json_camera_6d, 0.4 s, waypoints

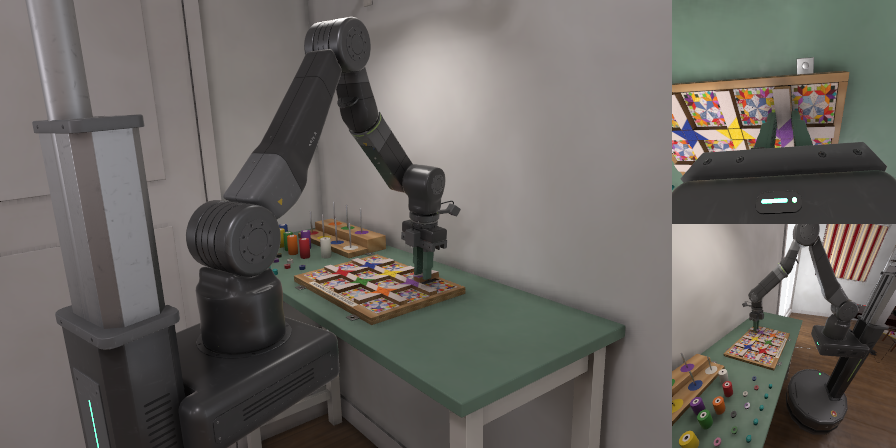R 211 117 1284, 2 95 30, 54 25 -81, 21. Base. Camera 478, -6 -97 -24
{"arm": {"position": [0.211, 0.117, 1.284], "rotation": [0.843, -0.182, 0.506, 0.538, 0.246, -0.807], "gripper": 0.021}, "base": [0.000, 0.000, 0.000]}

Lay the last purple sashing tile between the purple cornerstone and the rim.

{"arm": {"position": [0.209, 0.125, 1.286], "rotation": [0.843, -0.182, 0.507, 0.538, 0.274, -0.797], "gripper": 0.000}, "base": [0.000, 0.000, 0.000]}
